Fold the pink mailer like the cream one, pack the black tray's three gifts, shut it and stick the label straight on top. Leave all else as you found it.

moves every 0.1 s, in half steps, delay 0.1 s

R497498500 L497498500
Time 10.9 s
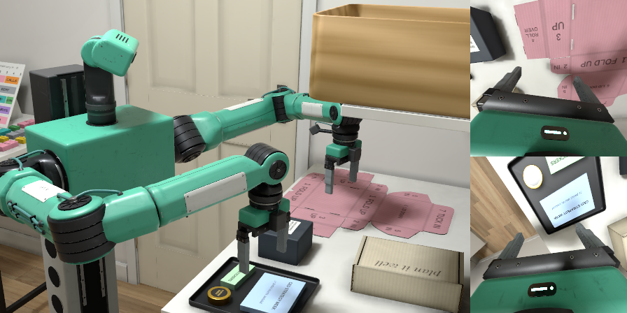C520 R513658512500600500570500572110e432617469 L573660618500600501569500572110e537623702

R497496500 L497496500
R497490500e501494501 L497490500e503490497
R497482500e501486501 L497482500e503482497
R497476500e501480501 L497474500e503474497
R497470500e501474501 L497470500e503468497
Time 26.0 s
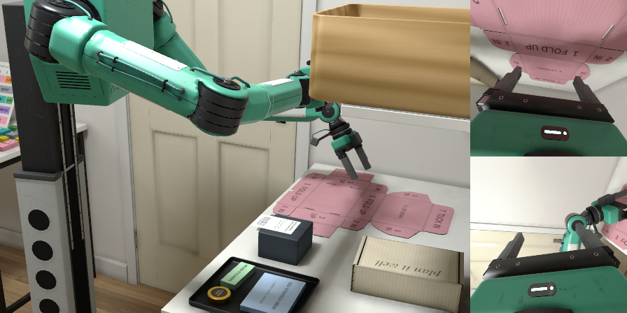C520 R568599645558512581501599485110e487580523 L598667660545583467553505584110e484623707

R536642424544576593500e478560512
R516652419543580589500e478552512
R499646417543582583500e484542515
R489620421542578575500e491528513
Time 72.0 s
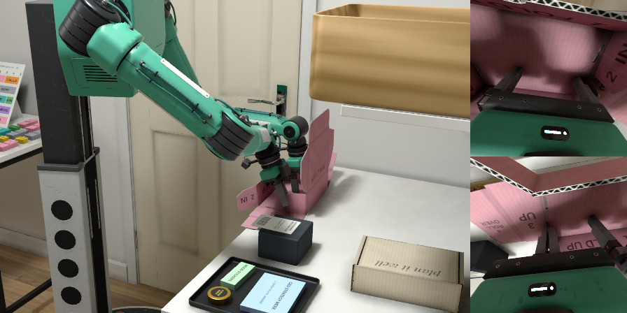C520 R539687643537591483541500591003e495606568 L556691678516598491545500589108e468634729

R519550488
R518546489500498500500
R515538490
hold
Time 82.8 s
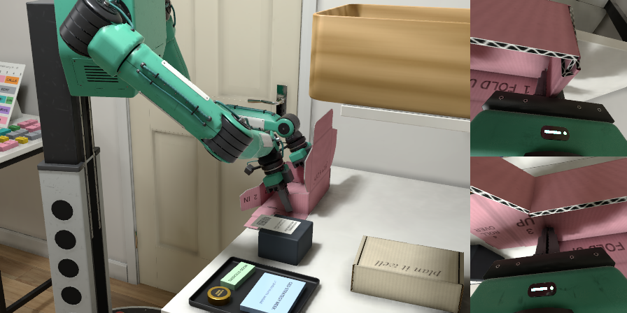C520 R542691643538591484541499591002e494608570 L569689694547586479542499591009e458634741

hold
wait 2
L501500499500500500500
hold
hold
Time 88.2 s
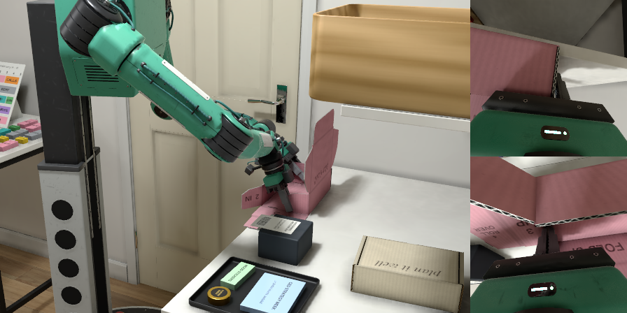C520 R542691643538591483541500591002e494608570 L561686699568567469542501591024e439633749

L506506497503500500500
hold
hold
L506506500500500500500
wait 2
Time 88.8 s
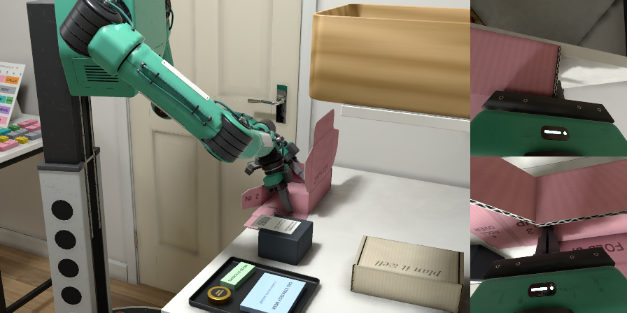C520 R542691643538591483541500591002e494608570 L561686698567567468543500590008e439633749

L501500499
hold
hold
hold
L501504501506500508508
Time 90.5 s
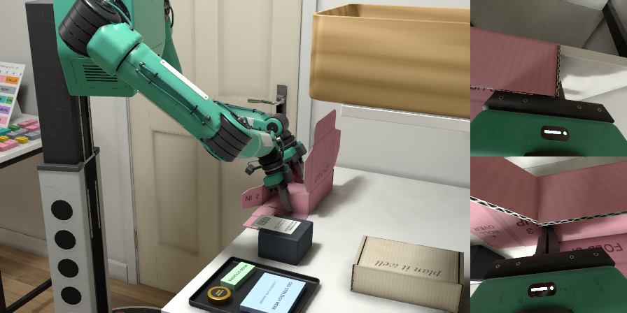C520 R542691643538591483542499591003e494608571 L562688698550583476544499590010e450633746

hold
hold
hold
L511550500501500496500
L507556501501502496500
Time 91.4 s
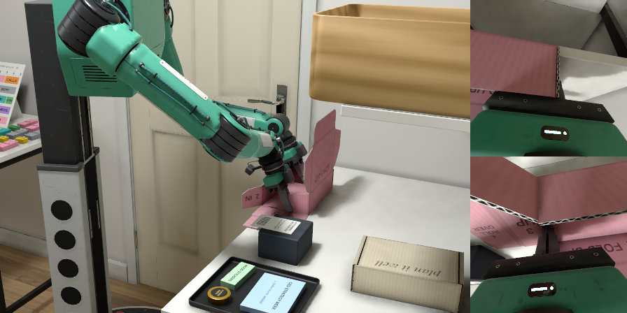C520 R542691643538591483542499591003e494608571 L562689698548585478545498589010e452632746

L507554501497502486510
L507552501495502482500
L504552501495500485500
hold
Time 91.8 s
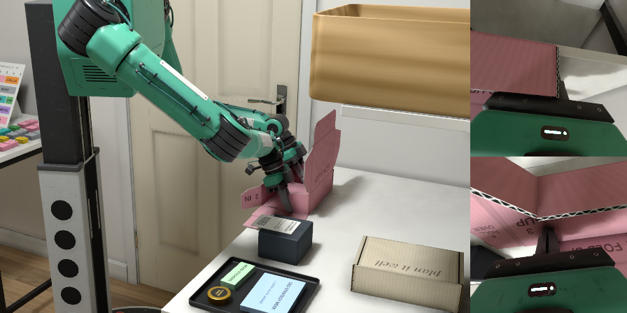C520 R542691643538591483542499591003e494608571 L562689698551583479545496589020e450633746

hold
L501554499492502488492
hold
hold
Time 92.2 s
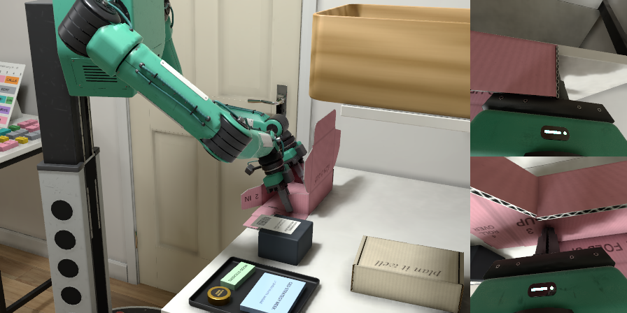C520 R542691643538591483542499591003e494608571 L562689699552583479544495589019e450633746

hold
hold
hold
L501528499491500492503
L503506497490500496500
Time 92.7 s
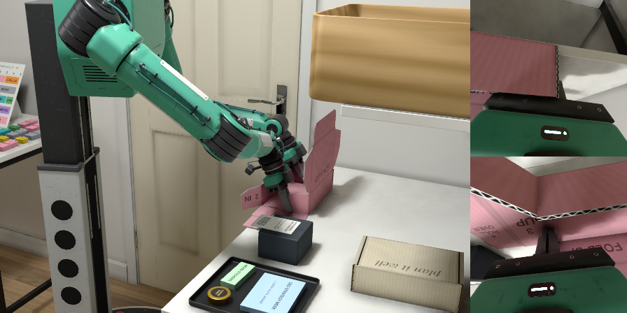C520 R542691643538591483542499591003e494608571 L562689698551583478545496589014e450632747

L511496491493500496500
L522490485494500497500
L540492475
L550498470
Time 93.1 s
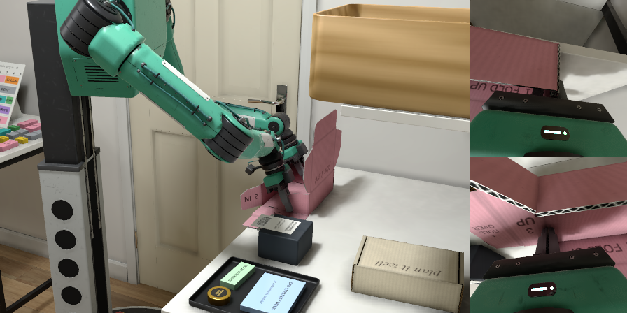C520 R542691643538591482543500591003e494608570 L563687698549584476545499589016e452632747

L535498480
L512500492
hold
hold
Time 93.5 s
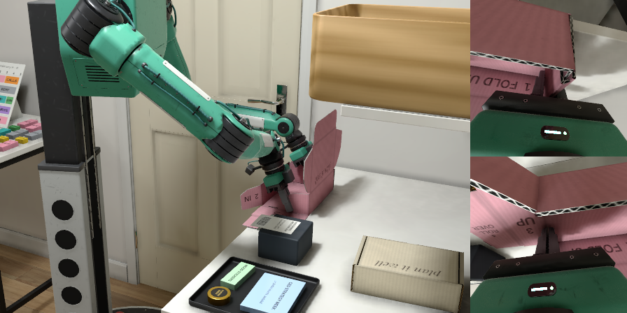C520 R542691643538591483542500591003e494608570 L570687693550583475545500589016e458633742

hold
hold
L498500496
hold
hold
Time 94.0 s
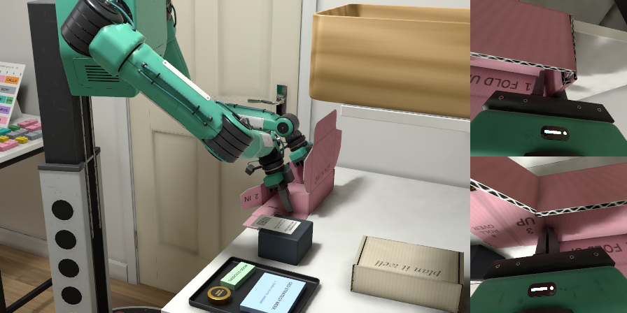C520 R542691643538591483542500591003e494608570 L570687693550583475545500589016e457633742

hold
L501518499500500500496
L501532501
L500532500
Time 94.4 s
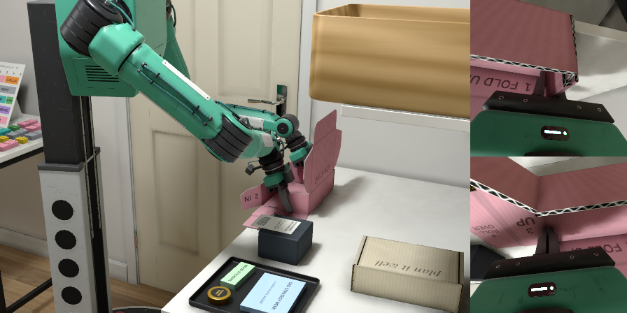C520 R542691643538591483542500591003e494608570 L570687693550583475545500589014e457633742

hold
hold
hold
hold
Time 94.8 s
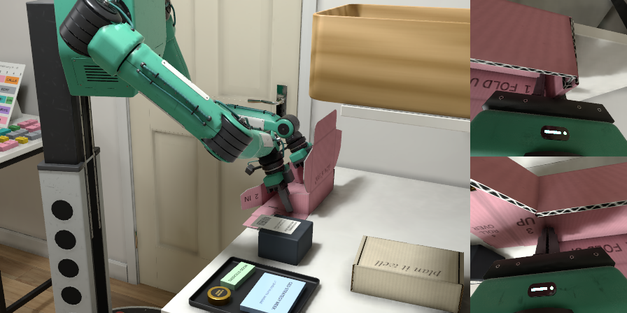C520 R542691643538591483542500591003e494608571 L570688693549584476545499589014e458633742

hold
L501524499497500497493
L503524500498500496493
L503522500498502496493
L504522498498502496494
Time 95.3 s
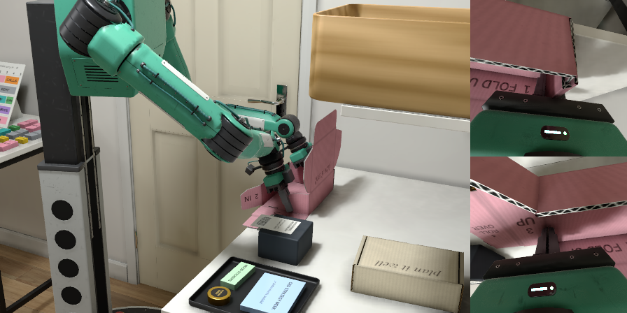C520 R542691643538591483542500591003e494608571 L570688694549584476544500590011e458633742

L504522498500500494495
L504522498500500494495
L504522498500500494495
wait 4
L504522498500498494507
hold
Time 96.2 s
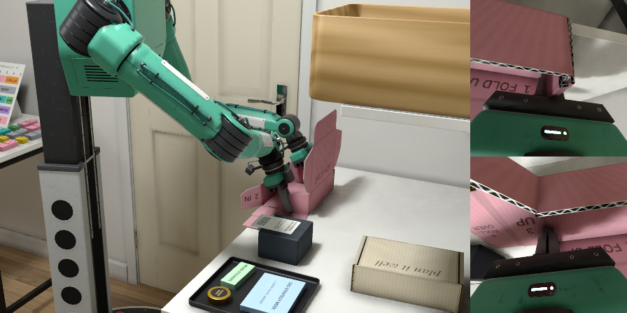C520 R542691643538591483542500591003e494608571 L570688694548584475546500589009e459633742

hold
L504524498
L504534498
L504544498501498493507
L506546500
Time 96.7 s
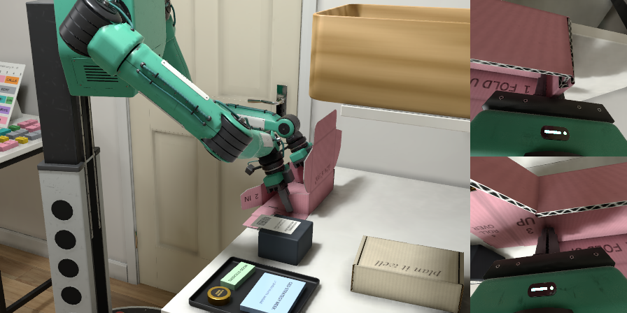C520 R542691643538591483542500591003e494608571 L570688694548584475546500589010e459633742

L504546498501498496507
hold
L507544498500498494500
L507544498
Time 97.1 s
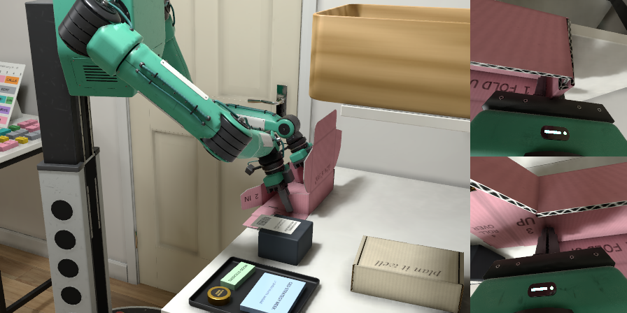C520 R542691643538591483542499591003e494608571 L570689694548584476546499589010e459632742

hold
L506540497
L504520498
L501498499496498493510
L497482500492498485503
L489472503488498475500
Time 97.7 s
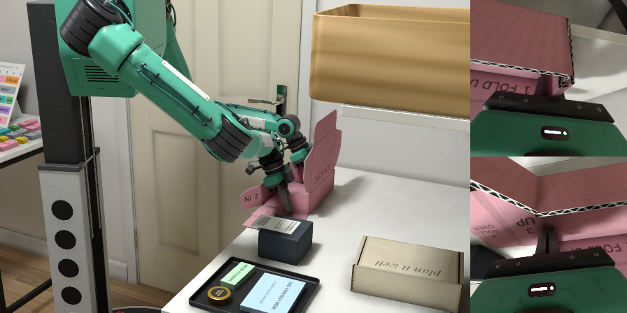C520 R542691643538591483542500591003e494608570 L570688694548584476546500589011e459633742

L478474506485500469497
L476476508483500468500
L479480511485500469497
L479482511486500471500
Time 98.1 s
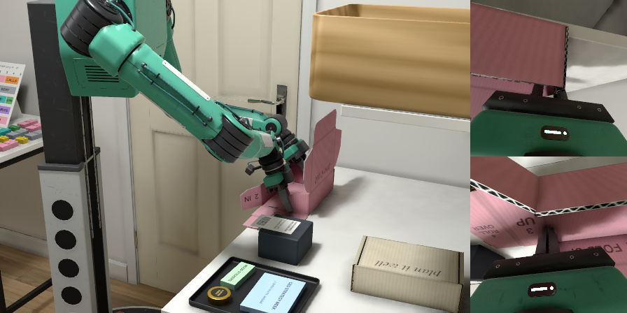C520 R542691643538591483542499591003e494608570 L565682696565568467545500589017e443633749

L482492508486500474500
L489500506488500475500
L499504501492500485500
L507504496497500494500
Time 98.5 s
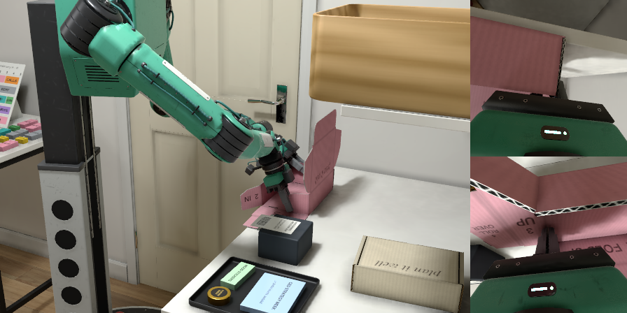C520 R542691643538591483542500591003e494608570 L562680697576552462545500589016e437631752

L512502492
L512502492
hold
L504502498
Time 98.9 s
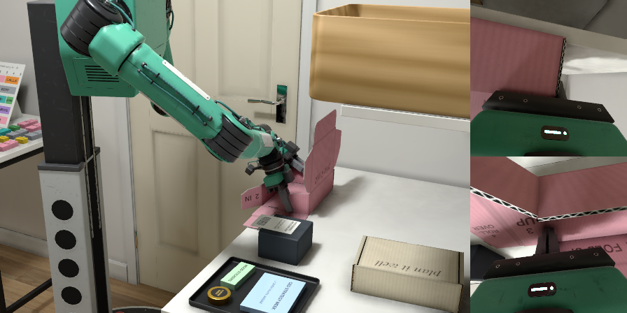C520 R542691643538591483542500591003e494608570 L564681696577550461545500589015e438631752

hold
hold
L503502497500500500495
hold
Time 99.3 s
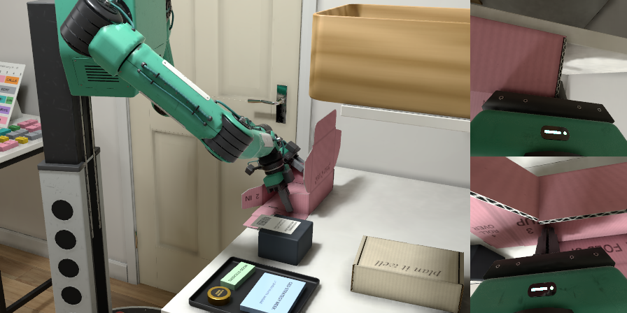C520 R542691643538591483542500591003e494608570 L564681696577550461545500589015e439631752

L504500498503500500497
hold
L503500497501498499497
L504502498
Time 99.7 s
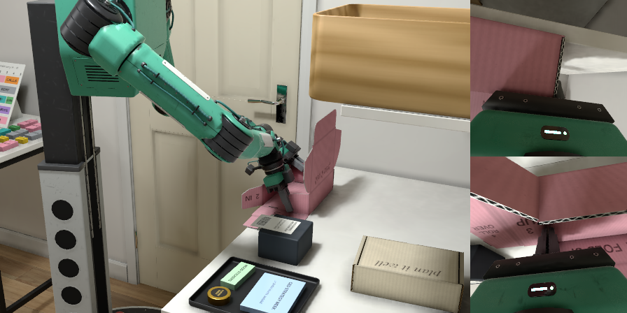C520 R542691643538591483542500591003e494608570 L565681697577550461546500589009e439631752

L504502498500498500500
hold
hold
L503506497508498512500
L503512497516498526500
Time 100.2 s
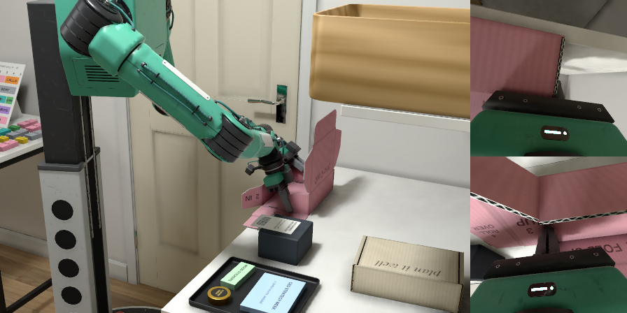C520 R542691643538591483542500591003e494608570 L565681697577550460546500589008e439631752

L506516497520498532500
L508520497520498535500
L508528497520496535500e546512466
L510536498520496532500
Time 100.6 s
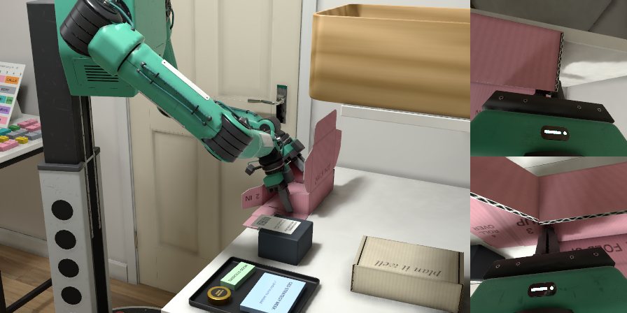C520 R542691643538591483542500591003e494608570 L565683696562571468546500589009e447632748

L511542497515496522500
L514546497510496512500
L514548497507496507507
L514552497
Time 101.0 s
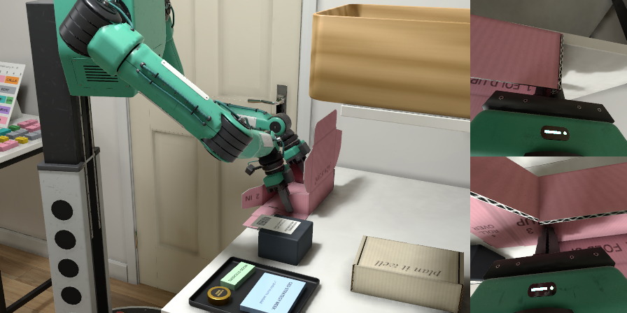C520 R542691643538591483542500591003e494608571 L566687696552581473547500589009e453633745

L513550498504496498500
hold
hold
R497514494500498500500 L507522498500498497490
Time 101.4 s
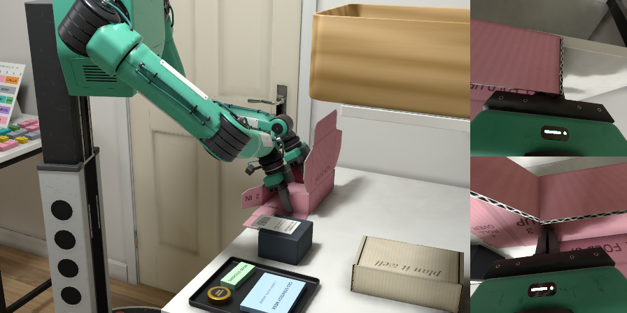C520 R542691643538591483542499591003e494608571 L566688696550583475546499589010e454633744

R496500499 L500506500500500500500
R486498500 L486500503500498497500
R475496504 L475502507
R475496504501496499500 L475510507
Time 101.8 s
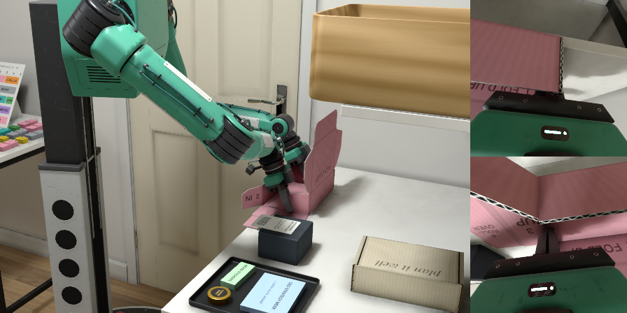C520 R542691643538591483543500590003e494609570 L565688696549584475546499589009e452633745

R487496502501498501533 L487518502
R506494497506506508500 L496522499
R518490495506510514500
R519484504503508508500 L496522499
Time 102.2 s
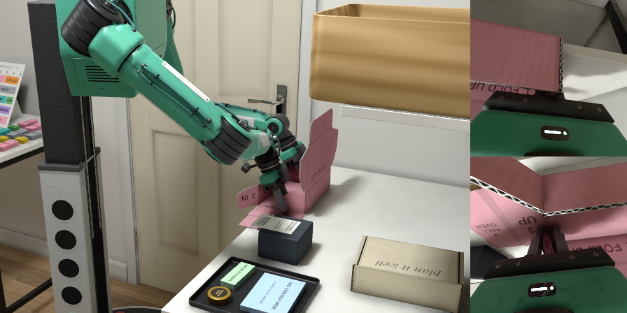C520 R539689643536592484543499590035e493609569 L562688697550583475546499589009e450633747

R512478522499502499500 L496520499500498497500
R515482536495500490500e513488542
R526488546494500489500
R541494541494500489500
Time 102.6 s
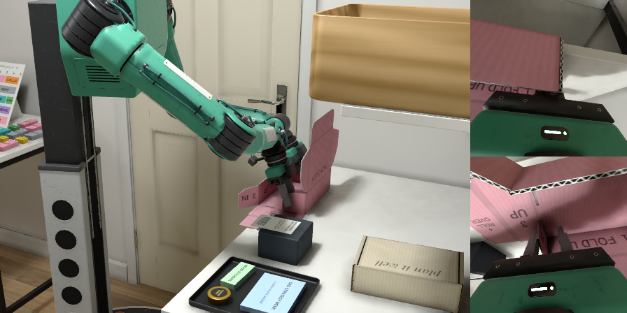C520 R544685649536592482546500589036e496606577 L562688697549583475546499589009e450633746

R549498532495500490500
R552500518497500492500
R541496508
R503482508504500504500
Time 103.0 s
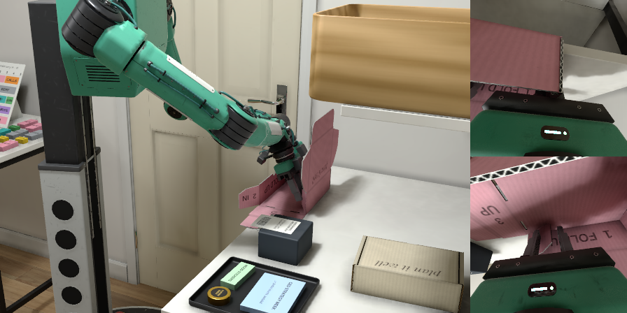C520 R555685655541589478546500589036e497604587 L563688697549584476545499589009e450633746

R468470511506500511500e508492483
R471476508
hold
R497500500501500501500
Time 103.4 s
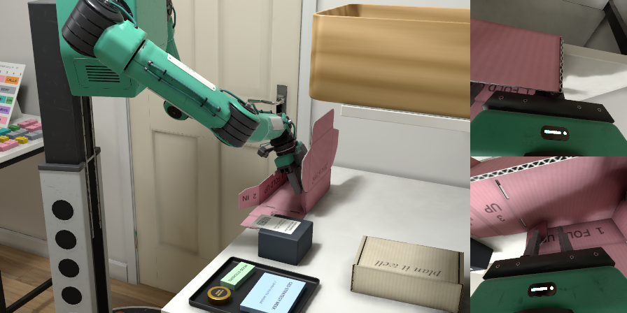C520 R551681657537591481546500589036e498603585 L562688697549583476545499589009e450633746

hold
R496496499501500501464
R487470496504500507500
R476444494508498515500
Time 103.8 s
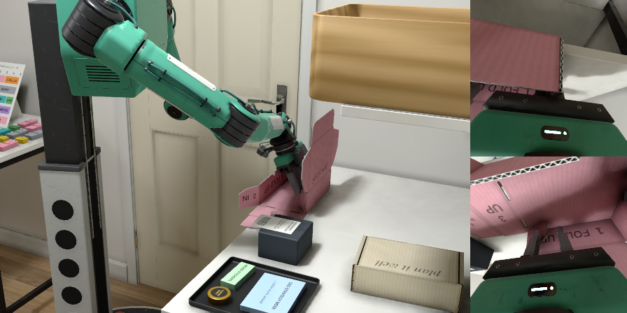C520 R550680657535592482546500589015e498603583 L563688697549584476545499589009e450633746

R463442493508498518500
R449456496508500515500e504492466
R435476502506500511500e498502473
R424492505503500508500e489516482
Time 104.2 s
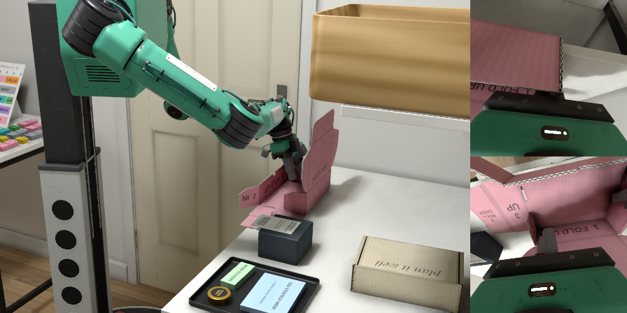C520 R541668656525596488545499589000e499602575 L563688697549584476545499589009e450633746

R411504507503500508500e483526486
R404508509502500507500e478528488
R401508509503500506500e476528494
R406510510504500507500e476528494
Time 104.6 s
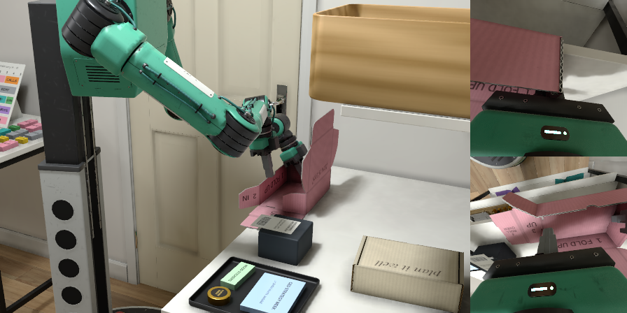C520 R521669658520598490545500589000e495608572 L562688697549584476545499589009e450633746

R422518507e477526498
R444528505502502504500e480524501
R470540502
R487550499500500503500
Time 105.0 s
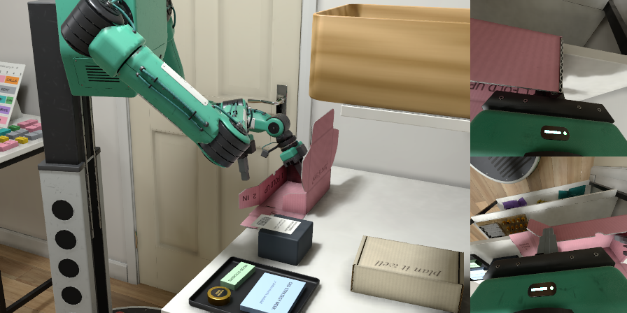C520 R507673659517598492545499589000e491612572 L562688697549584476545499589009e450633746

R497544486
R502534472501500501500
R511524450503500503500
R519518436503500506500e498492441
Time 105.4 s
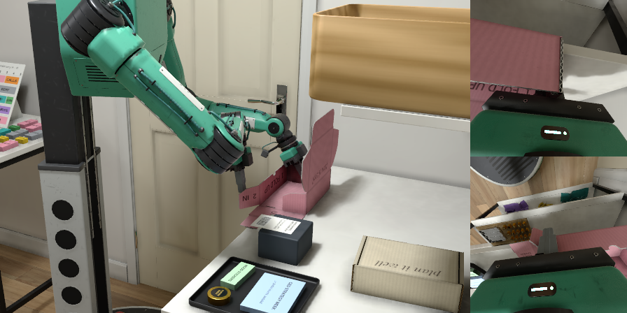C520 R506683655515599493545500589000e487615566 L562688697549584476545499589009e450633746

R538512439e505484447
R558510453502500504500e509482467
R570508478503500506500e512482492
R574508503504500507500e518484519
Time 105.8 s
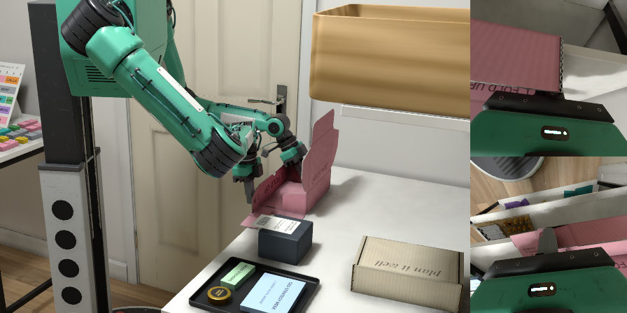C520 R516686643511599494546500589000e489612559 L563688697549584476545499589009e450633746

R566508532505500510500e520490546
R554508550506500511500e518494563
R530504561506500508500e511498568
R509502563504500507500e506500563
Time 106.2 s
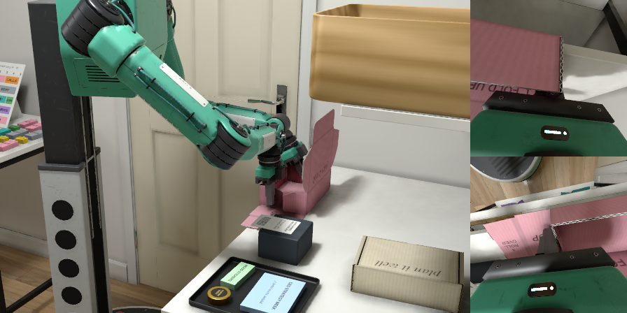C520 R529688651504600498546500589000e492610571 L563688697549584476545499589009e450633746

R489502561
R483500550501500501500
R487500529501500501500
R496500504
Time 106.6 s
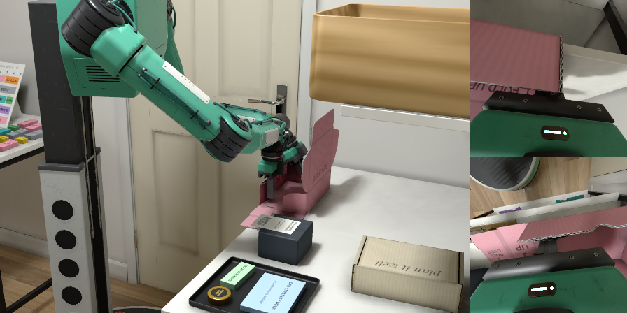C520 R528688662501600500545500589000e492611580 L562688697549584476545499589009e450633746

R505498474498500496500
R512496443495500490500
R505496428492500485500
R488494428489500482500e498494435
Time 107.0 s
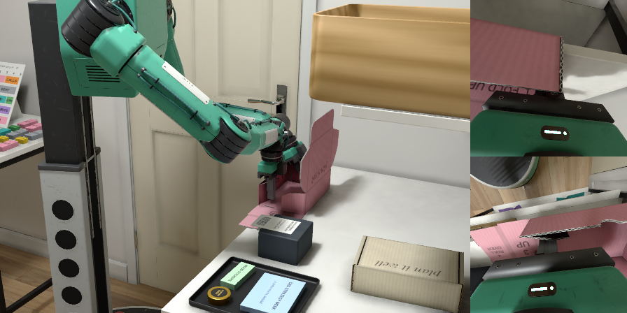C520 R529688657504600498546500589000e492611575 L562688697549584475546499589009e450633746

R469492436486500476500e495496441
R457492446485500472500e490502449
R450494454485500472500e486506462
R453494459486500474500
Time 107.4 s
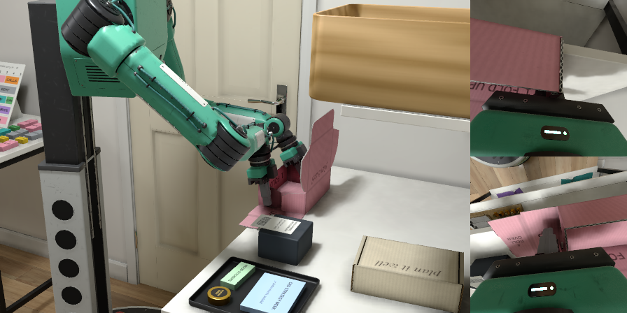C520 R522686642524596488545500589000e490611560 L562688697549584475546499589009e450633746

R472496477491500483500
R490498493
hold
hold
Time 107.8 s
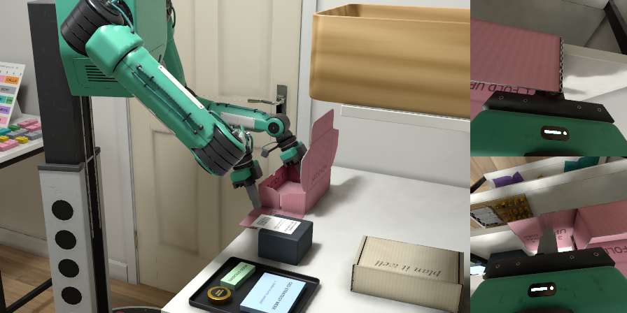C520 R517686638534593483545500589000e489611558 L562688697549584475546499589009e450633746

R500500500 L496520499
hold
hold
R503502500
hold
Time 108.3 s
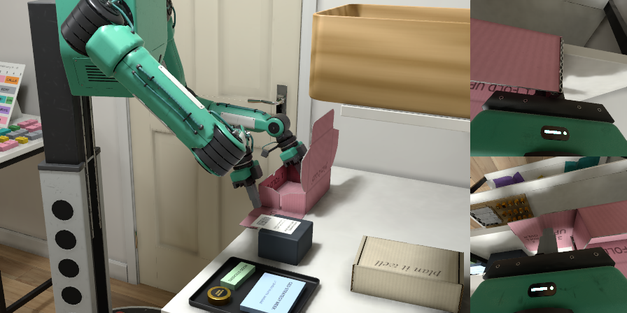C520 R517686638533593483545500589000e489611558 L562688697549584475546499589009e450633746

hold
hold
R466504504494500489500
R434508507488500478500e482526525
R428510510488500475500e480528530
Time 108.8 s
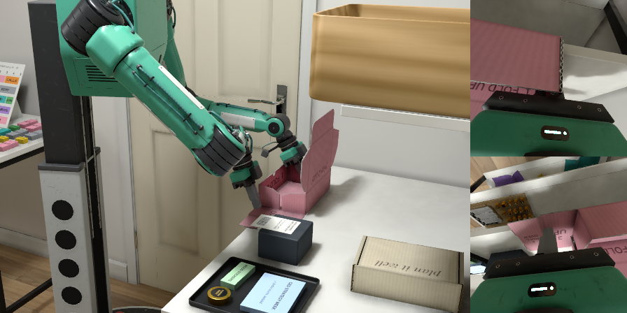C520 R515686638536591481545500589000e488613559 L562688697549584476546499589009e450632746

R442514506489502476500e478526532
R465528497486502476500e480524533
R487540491485500472500
R501546487485500472500
